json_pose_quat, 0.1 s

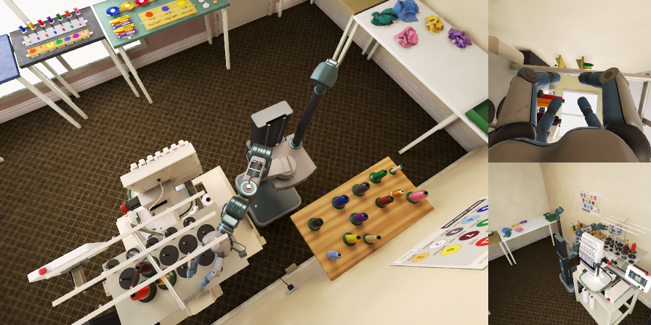R 381 -626 446, 54 -84 -11, -52 -43 74, 52, tips 0 -36 158, 36 0 157, 0 36 157, -36 0 157. Base. Camera 401 -472 1338, -33 18 -93, 46 89 1
{"arm": {"position": [0.381, -0.626, 0.446], "rotation": [0.530, 0.742, -0.062, 0.406], "gripper": 0.052, "thumb": [0.000, -0.036, 0.158], "index": [0.036, 0.000, 0.157], "middle": [0.000, 0.036, 0.157], "ring": [-0.036, 0.000, 0.157]}, "base": [0.000, 0.000, 0.000]}

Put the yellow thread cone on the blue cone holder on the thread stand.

{"arm": {"position": [0.409, -0.577, 0.436], "rotation": [0.484, 0.756, -0.002, 0.441], "gripper": 0.072, "thumb": [0.000, -0.046, 0.158], "index": [0.045, 0.000, 0.157], "middle": [0.000, 0.046, 0.157], "ring": [-0.045, 0.000, 0.157]}}
